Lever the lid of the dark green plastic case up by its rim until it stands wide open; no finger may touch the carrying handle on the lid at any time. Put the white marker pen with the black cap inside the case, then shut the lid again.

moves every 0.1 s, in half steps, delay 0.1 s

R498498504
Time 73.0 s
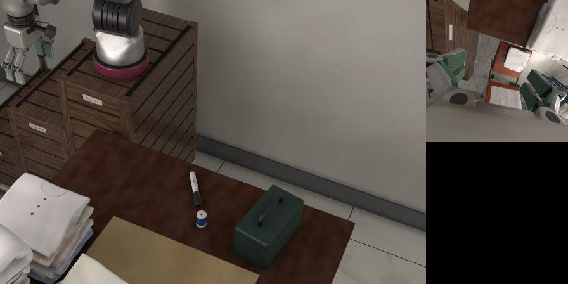C544 R386766586500600500458500409112

R508498502499498502500
R522502500497496505500
R547508495497492510500
R573514492496488516500
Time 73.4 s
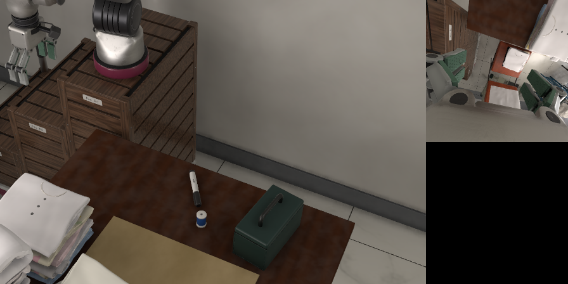C544 R389767586497600500460499408112

R595518490494484521500
R604520490493482523500
R607522487493480523500
R608522485493480523500
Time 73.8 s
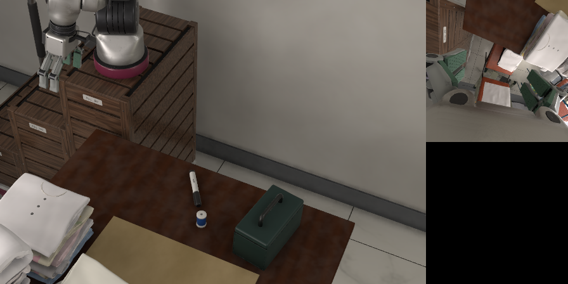C544 R411772583480598495473489404112

R608522485493480523500
R607522487493480523500
R608522485492480521500
R610522486492480521500
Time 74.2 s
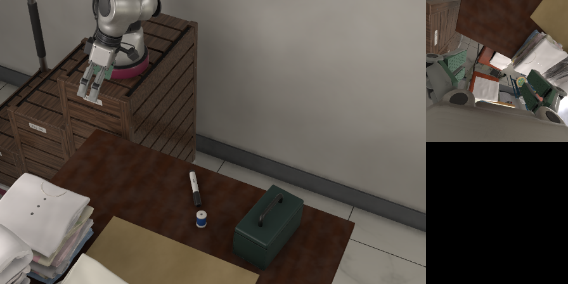C544 R430776580466593487487482402112

R608522485493480523500
R608524485494478526500
R607524483494478526500
R606524482493476528500
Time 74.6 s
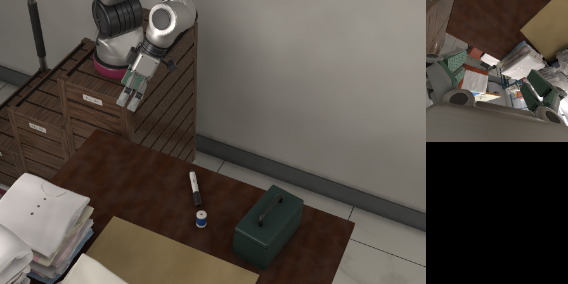C544 R452781576453585477505477403112

R607524480490476529500
R608524481490476529500
R608526481492476529500
R607524478492476529500
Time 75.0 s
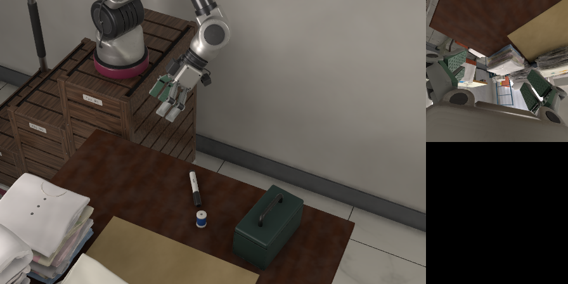C544 R474786572442573464526474407112

R607524478492476529500
R607524478492476529500
R607524480492476529500
R607524480492476529500
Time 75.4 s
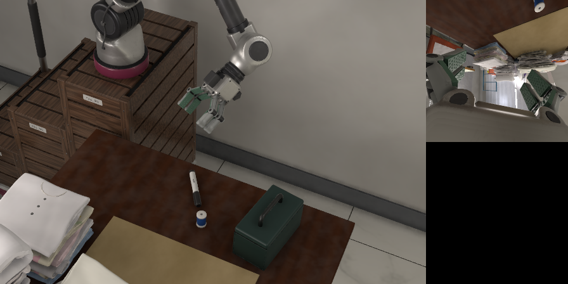C544 R499792567435556449548478415112

R606526477493478528500
R606528473494478526500
R604530468493480523500
R601532464494482521500
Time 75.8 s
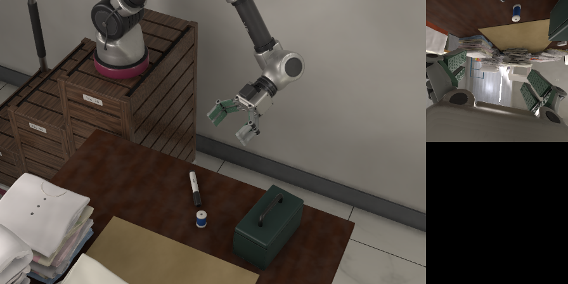C544 R520798562434541437563485424112

R599534460495484520500
R599532460495484520500
R599532460493484519500
R599534460493484519500
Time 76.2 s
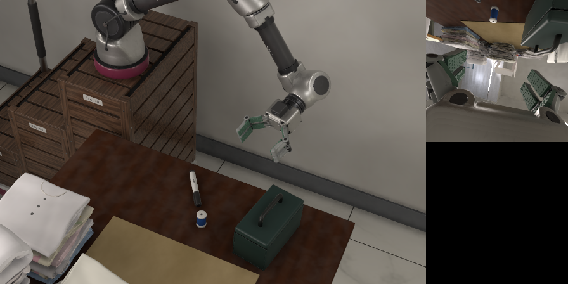C544 R541805554436529429572491432112

R596534461494484517500
R591532461495484518500
R574524468495486515500
R552516477496490512500
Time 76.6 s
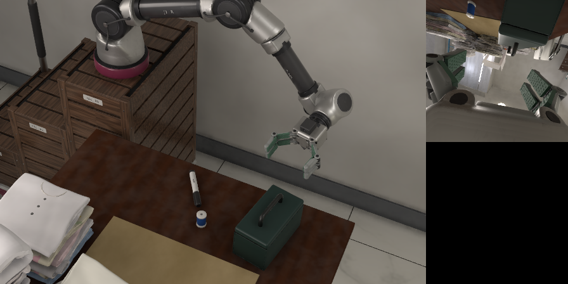C544 R558812548440521423579498438112

R527506487497494505500
R510500494499496502500
hold
hold
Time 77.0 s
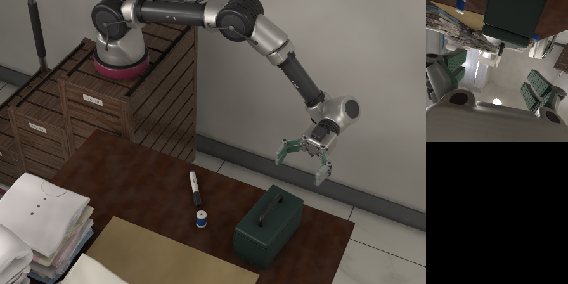C544 R563814545442517420581500441112

hold
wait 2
R496492503
hold
hold
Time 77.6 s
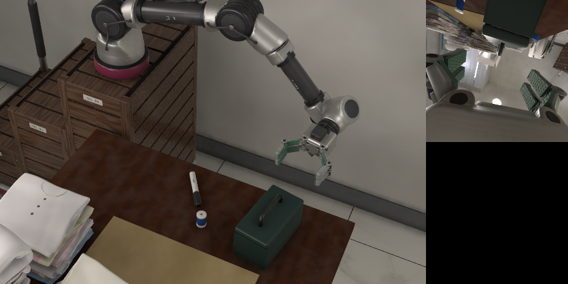C544 R563813545442517420581500442112

hold
R491506491
R484518478
R472532461500498500500
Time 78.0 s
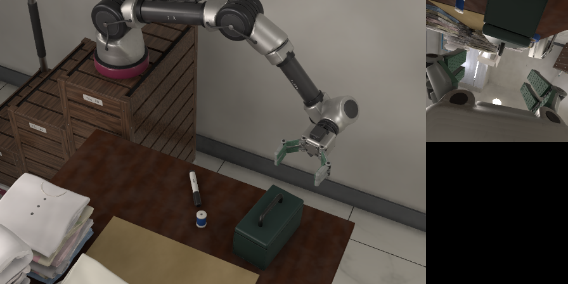C544 R562814544442517420581500441112

R469540455
R470542458
R474536467
R482524478
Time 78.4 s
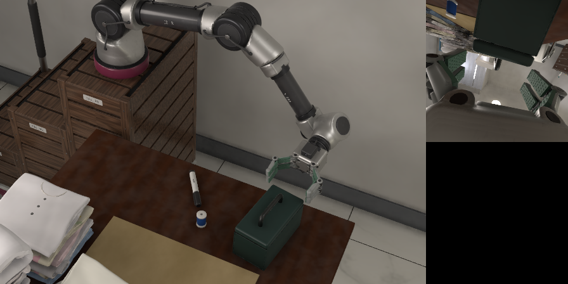C544 R556824535443517420582500442112

R488514485
R494504495
hold
hold
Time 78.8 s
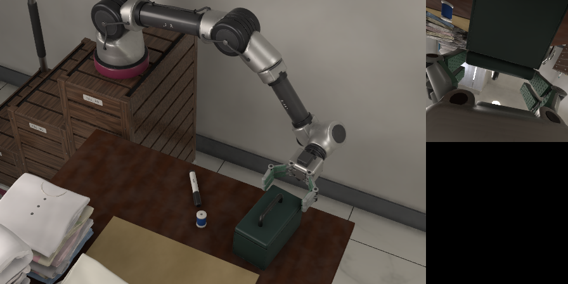C544 R554826533443517420582500442112

R501496503500498500479
hold
R499496502
hold
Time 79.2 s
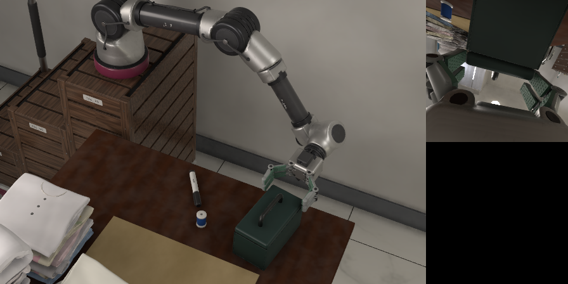C544 R555826533444518419582500443111

hold
hold
hold
R498494504496500496500
R496490503494500490500
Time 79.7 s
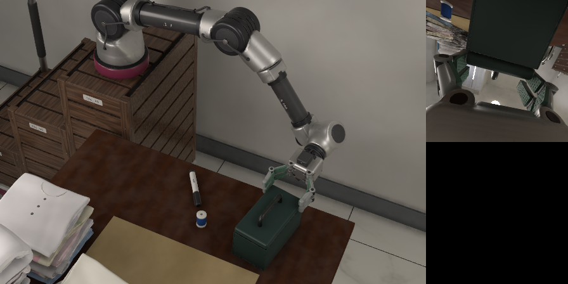C544 R554826533444517419582499443099

R496488504489500486500
R495488506489500486500
R496490504494500490500
hold
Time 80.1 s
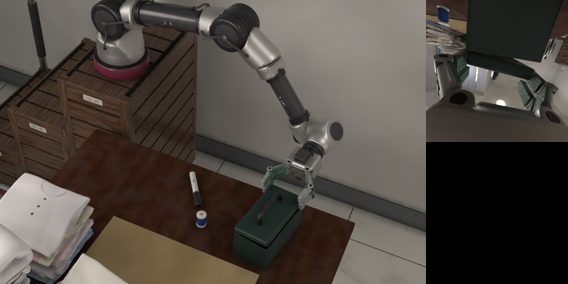C544 R554825533446517418582489443099

hold
R499496502500502500500
hold
hold
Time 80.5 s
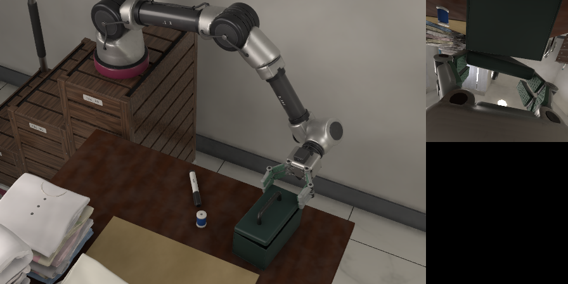C544 R554825533445517418581488443099

hold
R496492504495500493500
R493488505489500486500
R489486508485500477500
R488484510480500472500
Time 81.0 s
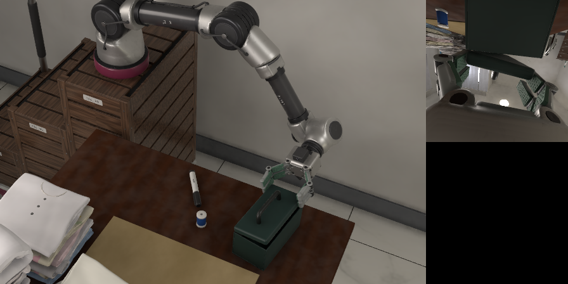C544 R553824534446517417581482444099

R486484511478500469500
R486484511476502468500
R485484512476502468500
R485486512476502468500
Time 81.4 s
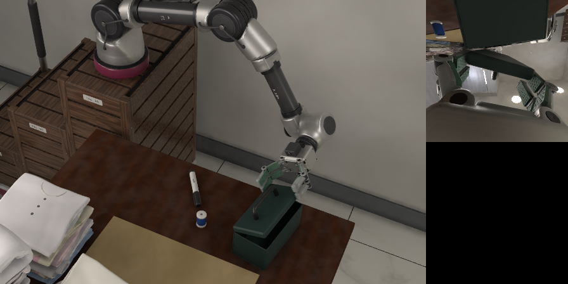C544 R551822535450516415574458448099

R482488513476500468500
R482490513476500468500
R482492513478500469500
R482492513478502469500
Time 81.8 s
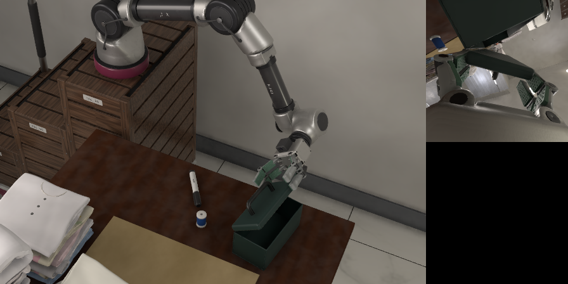C544 R548820537454513412561434457099

R482494513476502468500
R482496513476502468500
R482498513476500468500
R482500513476500468500
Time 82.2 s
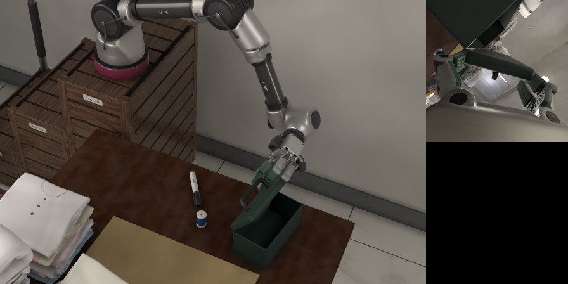C544 R544819540456509411541414471099

R482500513475500469500
R482502513477502470500
R482504513477502470500
R482506513475502469500
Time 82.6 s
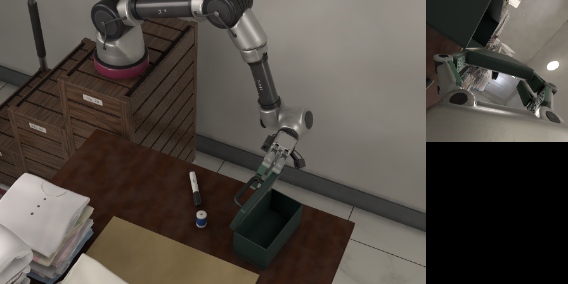C544 R541819542458505410520403485099

R483508512475500469500
R483508512477500470500
R487508509480502477500
R489506508486502484513
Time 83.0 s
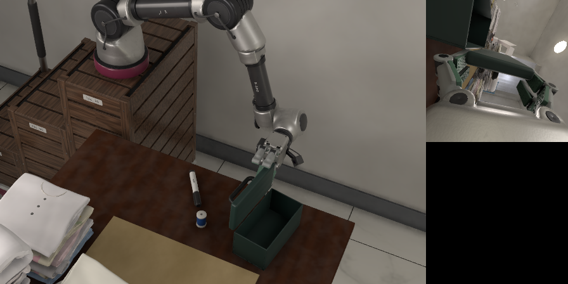C544 R538821544458501409499400499099

R494504504492502494500
hold
R499498502
R499496502499500502500
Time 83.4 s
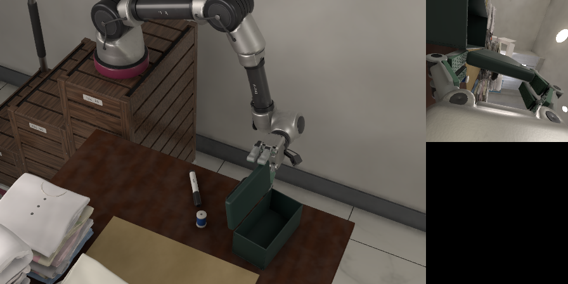C544 R537822545458499409491401506112

R499496502
hold
hold
hold
R505496512
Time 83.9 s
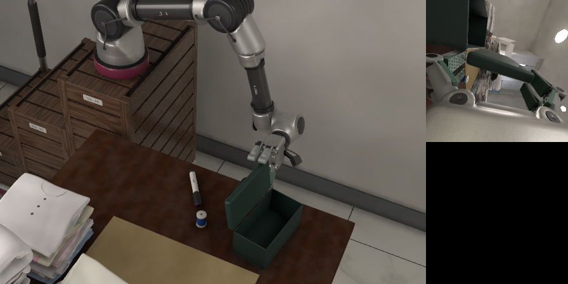C544 R537822545458498409491401506112

R514496525
R526496542
R531496554501502498493
R524494555506504492500
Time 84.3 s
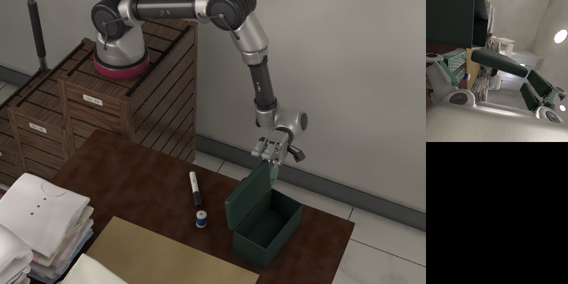C544 R541822552457498410491401506112

R509492549512506486488
R486488536517510480500
R471486526521514477483
R462486521524516474500
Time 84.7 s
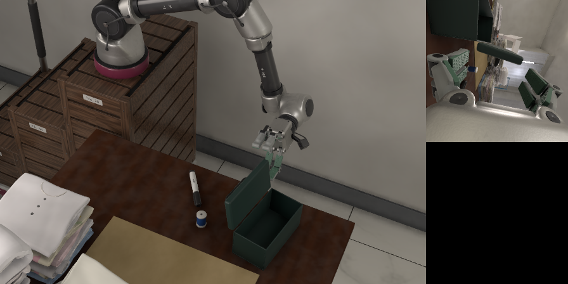C544 R541821559453511412481402498097

R461488520523516472496
R460492518523516472500
R460500513523516472495
R461506510525514472500
